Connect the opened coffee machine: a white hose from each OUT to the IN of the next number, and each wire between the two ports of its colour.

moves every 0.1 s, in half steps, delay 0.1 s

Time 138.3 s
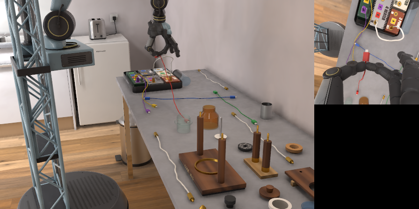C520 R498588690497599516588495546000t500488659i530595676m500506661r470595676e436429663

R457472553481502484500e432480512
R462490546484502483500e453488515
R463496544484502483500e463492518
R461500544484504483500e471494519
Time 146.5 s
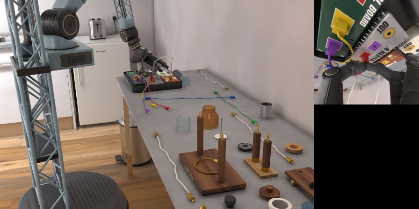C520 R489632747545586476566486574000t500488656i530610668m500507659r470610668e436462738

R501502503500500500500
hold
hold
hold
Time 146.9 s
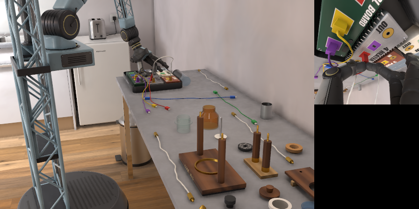C520 R489632747545586476566487574000t500488658i530610668m500507660r470610668e436462737

hold
hold
R502502501501500498500
R502498501
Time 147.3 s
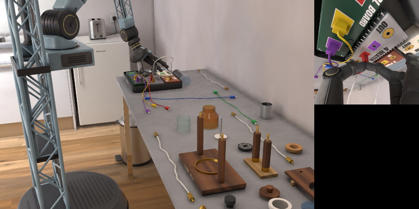C520 R489632747545586476566486574000t500488658i530610668m500507660r470610668e436462737

R500496500
R500496500
hold
hold
hold
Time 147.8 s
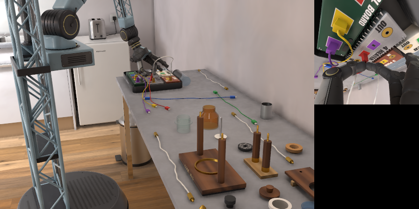C520 R489631747546586476566486574000t500488659i530610668m500506661r470610668e435461737

Rt500502498i500502499m500497497r500502499
Rt500497499i500507495m500504499r500507496
Rt500492499i500512491m500512499r500512491
Rt500490501i500512490m500514500r500512491
Rt500492500
Rm500505500
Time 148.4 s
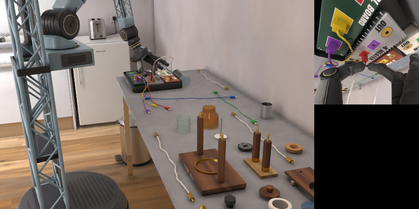C520 R489631747546586476566486574010t500482658i530621660m500515660r470621660e435461737

hold
R500500500
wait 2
R493496505
R479488516
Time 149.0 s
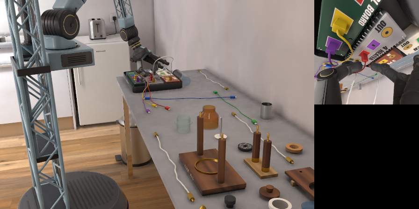C520 R489631748546586476566486574020t500477658i530625657m500520660r470625657e435461737

R469472527
R466452530501500503500
R474428523503500508500
R486404511505500513500
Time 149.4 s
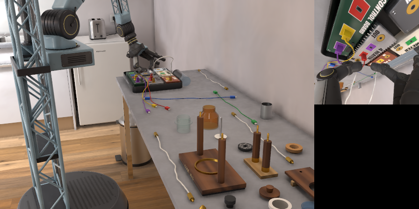C520 R483624753545586477566486574020t500477658i530625657m500520660r470625657e432457734

R496386505506498516500
R499378502507498519500
R499380502507498519500
R499390502506500516500
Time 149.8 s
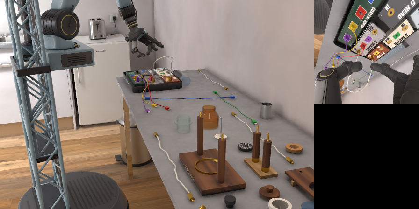C520 R481601754536592481566490574020t500477658i530625657m500520660r470625657e430442714

R499412502505500513500
R499438502502500510500
R500464500501500507500e499486469
R500484500e505494485
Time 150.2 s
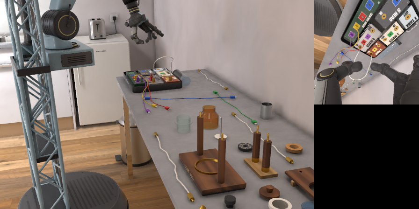C520 R481584755529595484566493575020t500477658i530625657m500520660r470625657e427433698

R502496501
hold
hold
R499506484502490501500
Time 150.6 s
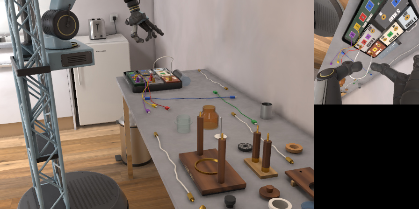C520 R481583755527595484566493575020t500477658i530625657m500520660r470625657e427432696

R498512468505478504500
R495520445507466508500
R495524431509456513500
R494526429508454515500e496486449
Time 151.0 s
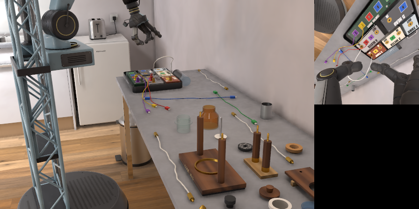C520 R480586747526596492552493585020t500477658i530625657m500520660r470625657e427430691

R495524436507458514500e495490460
R496522443506462512500e503494466
R498522444504464511500e515496465
R499522442503464512500e524500465
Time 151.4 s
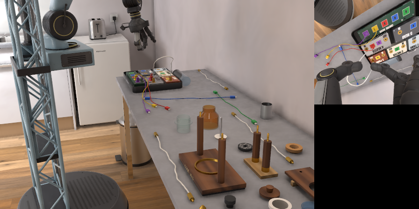C520 R478591735518598503525492596020t500477658i530625657m500520660r470625657e426428682

R498524444502464514500e528504465
R498524444500462513500e532508465
R499526442500460513500e538510463
R498528439500460513500e543512465
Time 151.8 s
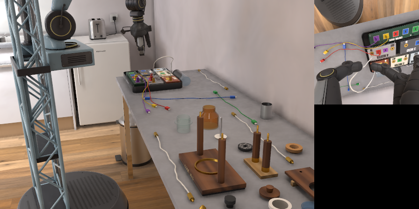C520 R478596723507599508500492600020t500477658i530625657m500520660r470625657e431428674

R501528438499458515500e544514468
R501532429497454516500e551520467
R501538419494444517500
R502546408491438520500
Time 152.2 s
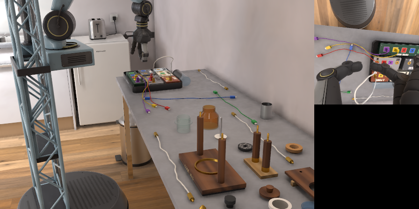C520 R477602709494600507469492595020t500477658i530625657m500520660r470625657e440431667

R504550402488434521500e574538475
R507554401486432520500e570542489
R509556402483430516500e568544501
R510558401481432513500
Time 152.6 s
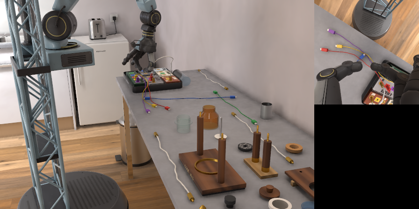C520 R478613689480598493430490571020t500477658i530625657m500520660r470625657e455439660

R510558401479432512500
R511558403478432509500
R511558403475430506500
R509556407474432503500
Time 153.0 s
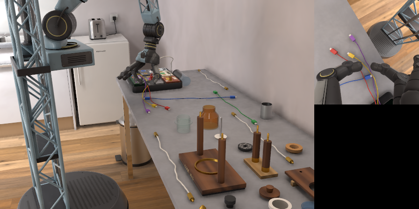C520 R480625668480594471406490531020t500477658i530625657m500520660r470625657e468449663

R507550415478438500500
R507540430481450498500
R505528452486464498500
R503518470490476497500
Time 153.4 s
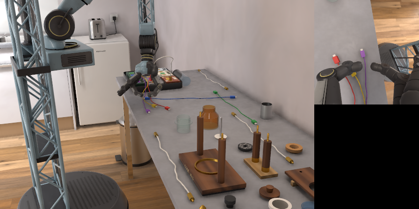C520 R481635651494588453401490493020t500477658i530625657m500520660r470625657e476458676

R503510484493486497500
R503504490495492497500
hold
hold
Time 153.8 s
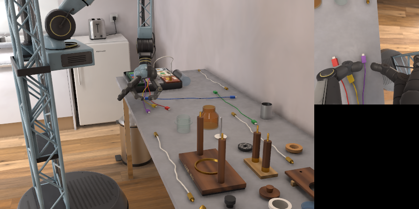C520 R482637648499586449402490484020t500477658i530625657m500520660r470625657e477461684

R500518500501496498500
R499538502501492498500
R499546502
R501540503500496500500
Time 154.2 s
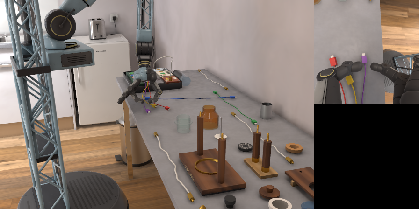C520 R482642648502586450402491481020t500477658i530625657m500520660r470625657e479465687

R500524500
hold
hold
hold
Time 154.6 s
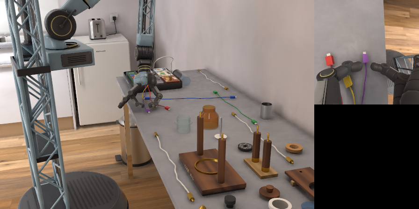C520 R482646648502586450402491480020t500477658i530625657m500520660r470625657e483471690

R500502500
R502506501
R502508501
R502508501
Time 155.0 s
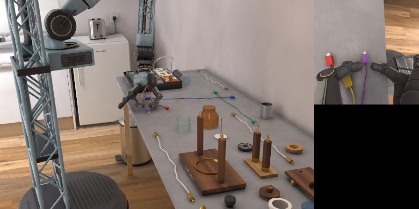C520 R482647648502586450402491480020t500477658i530625657m500520660r470625657e483471690

R500508500
R500508500
R502508501
R502508501
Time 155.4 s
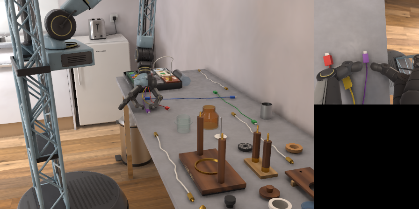C520 R482649648502586450402491480020t500477658i530625657m500520660r470625657e484473691

R500508500
R498506499
R498506499
R500500500
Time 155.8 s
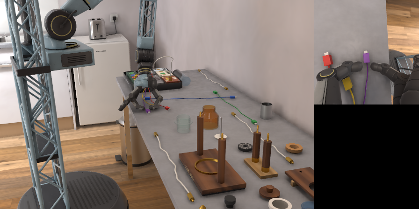C520 R482650648502586450402491480020t500477657i530625657m500520660r470625657e485474692

hold
Rt500500501
R498500499
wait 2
Rt500503500m500497500
Rt500505500m500495500
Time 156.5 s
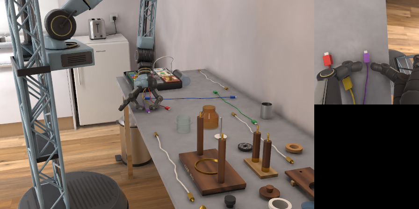C520 R482650648502586450402491480020t500477658i530625657m500520660r470625657e485474692

Rt500505500m500495500
Rt500504500m500495500
Rt500503500m500495500
Rt500503500m500495500
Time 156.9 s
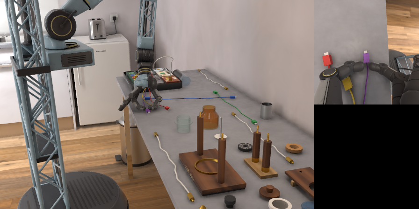C520 R482650648502586450402491480009t500482658i530625657m500514660r470625657e485474692

Rt500504500m500495500
Rt500504500m500495500
Rt500504500m500495500
Rt500499499m500494499
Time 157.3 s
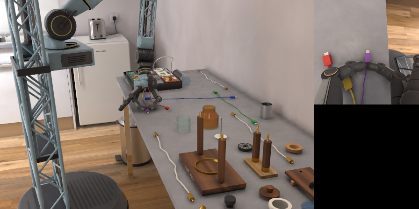C520 R482650648502586450402491480001t500485659i530625657m500510661r470625657e485474692

Rt500499499m500493499
Rt500503498i500500501m500496497r500499500
Rt500507497i500496504m500493495r500497503
R501502498t500510496i500493506m500489493r500493506
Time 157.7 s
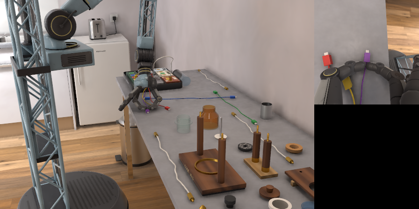C520 R482650648502586450402491480001t500484659i530625657m500508661r470624658e485474692

Rt500510495i500493506m500488492r500493506
Rt500509495i500492506r500491507
Ri500492506r500492506
Ri500492506
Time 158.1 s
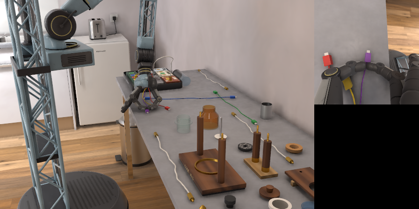C520 R482650648502586450402491480000t500486658i530616664m500508661r470612668e485474692

Ri500492505r500498501
Ri500492505
R498498499i500492505
R498492499i500492505r500503498
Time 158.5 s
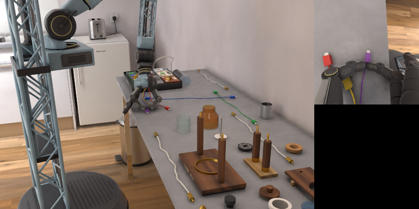C520 R482650648502586450402491480000t500486658i530606671m500508661r470604673e485474692

R500484500
R500474500
R500464500
R500458500m500489494
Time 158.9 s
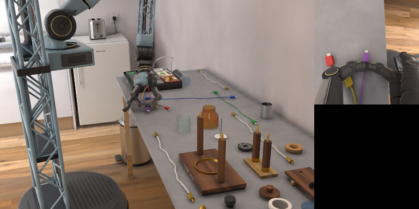C520 R482646648502586450402491480000t500487658i530599675m500506660r470604673e483471691

R500458500
R500466500
R500476500t500508496
hold
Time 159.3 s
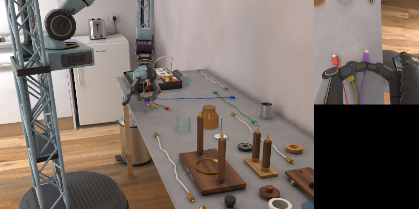C520 R482638648502586450402491480000t500487658i530599675m500506660r470605672e477463688

hold
hold
Rm500488493
hold
R501494503500504500500
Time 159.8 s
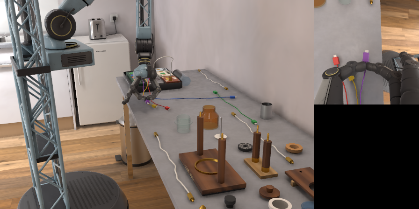C520 R482637648502586450402491480000t500487658i530599675m500506660r470605672e477462687

R501484507503510499500
R501468516504520497500
R502454523505530498500
R503440530508538497500
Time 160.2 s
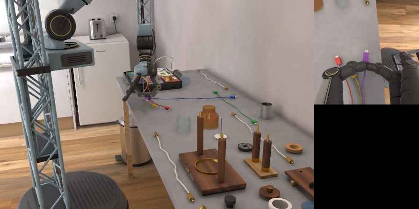C520 R482633651498587451401492490000t500487658i530599675m500506660r470605672e474458684

R503426535512546494500
R504410542511556492500
R505396549511564490500
R505392555511570490500
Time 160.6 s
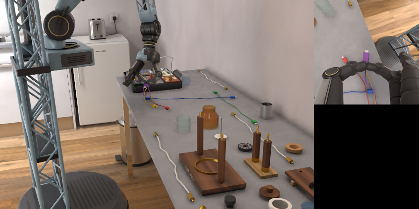C520 R483616659487590459403497524000t500487658i530599675m500506660r470605672e463445671

R502392556512572488500
R496406560510574489500
R490428568511574490500
R481452577511574492500
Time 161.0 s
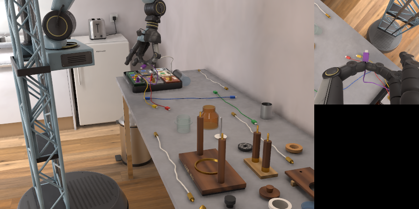C520 R483596671479595475427502568000t500487658i530599675m500506660r470605672e444433663

R475468579511572492500
R470476581511572490500
R468478580511574487500
R467478582509574486500
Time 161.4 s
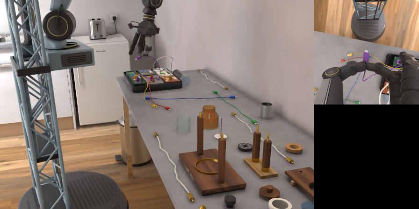C520 R478589688479597493470500595000t500487658i530599675m500506660r470605672e434428663

R468478585506572487500
R470480581506570487500
R471480575504566487500
R471482570502562487500
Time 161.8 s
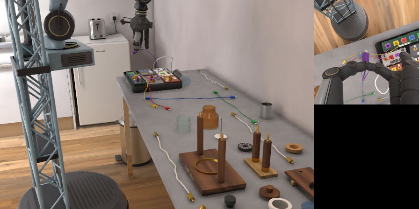C520 R472585705489599505520497598000t500487658i530599675m500506660r470605672e422424666

R475484566501556489500
R478488560500550491500
R481490553500544491500
R485502550499538488500
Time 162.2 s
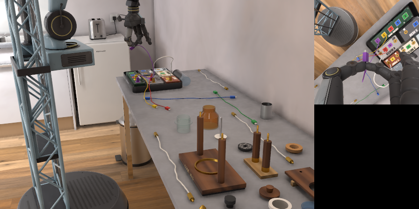C520 R467582718499600507555495583000t500487658i530599675m500506660r470605672e412422669

R491514547497532488500
R494520546495530487500
R496520545495528487500
R495524542496526485500
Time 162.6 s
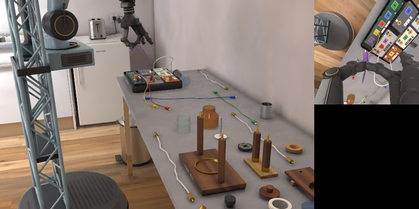C520 R466585728509600503573491568000t500487658i530599675m500506660r470605672e412423674

R499530539494522484500
R502532538494520484500e519518558
R502532538493520486500e523520558
R502532537493522486500e522522561
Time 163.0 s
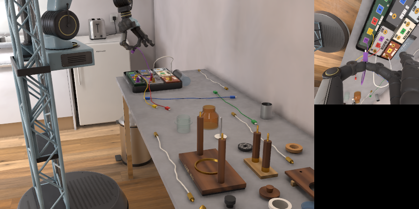C520 R466591736520598497581486556000t500487658i530599675m500506660r470605672e415425685

R508540539488524483500e526532581
R514550544482526482500e530548605
R520556547477526483500e528560622
R524558543476526484500
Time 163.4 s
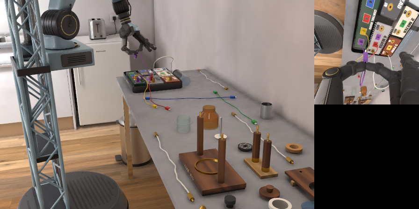C520 R468600744528594483588482543000t500487658i530599675m500506660r470605672e421432702

R530556534474524485500
R535556528472520489500
R538556527469518490500
R538556523469518492500
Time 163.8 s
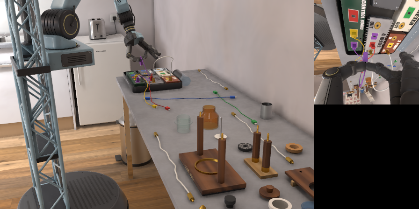C520 R475611750531586460593481532000t500487658i530599675m500506660r470605672e427448726

R538556523470518492500
R533548520474514494500
R526536515480510495500
R518522509487506496500
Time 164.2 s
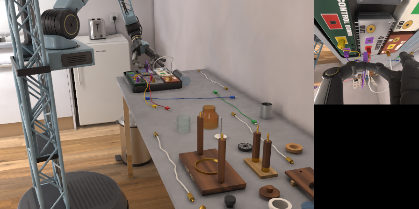C520 R482621754529574440595483525000t500487658i530599675m500506660r470605672e433467744

R512514503492504498500
hold
R502502501
hold
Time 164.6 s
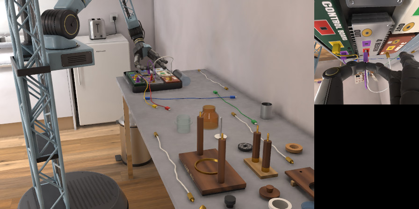C520 R484624755528571435596483523000t500487658i530599675m500506660r470605672e436475749

hold
hold
hold
hold
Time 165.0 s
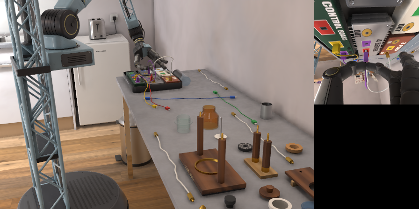C520 R484624755528571436596483523000t500487658i530599675m500506660r470605672e435475749

hold
hold
hold
R500502500500514500500
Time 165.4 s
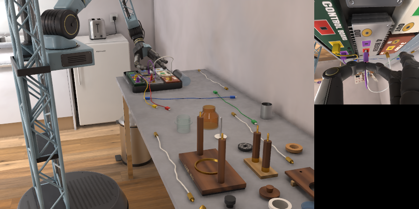C520 R484624755528571436596483523000t500487658i530599675m500506660r470605672e435475749

R501504503500530500500
R505506504500550500500e548534496
R505506504500560500500
R505506503500554500500
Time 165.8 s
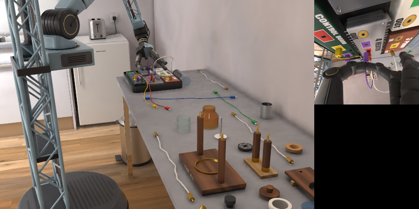C520 R484625756512571431598482498000t500487658i530599675m500506660r470605672e440479749

R505504503500540500500
R502502501499524502500
R503502499500514500500
R501502498500506500500
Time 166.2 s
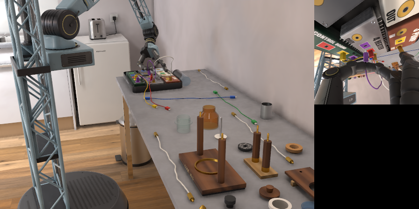C520 R484626756494571430595482474000t500487658i530599675m500506660r470605672e448484748

hold
hold
hold
R501498498504488500500
R502496496511472501500
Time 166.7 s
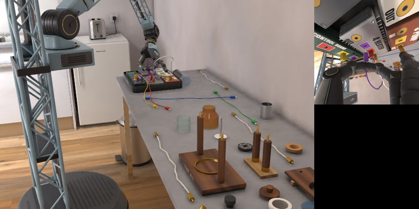C520 R485626756493571430594482472000t500487658i530599675m500506660r470605672e449485748

R503492493517454501500
R506490492522442504500e471428464
R509488491526434506500e473422454
R510488489525432508500e478422448
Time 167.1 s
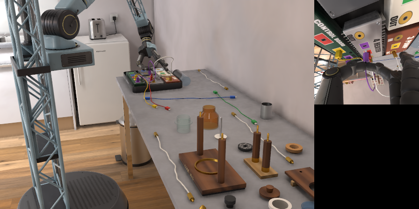C520 R486625755511578438599485499000t500487658i530599675m500506660r470605672e444475744

R510490489522432510500e480432448
R511492492518430513500e484442450
R507494499511428510500e479456465
R505494504504428502500
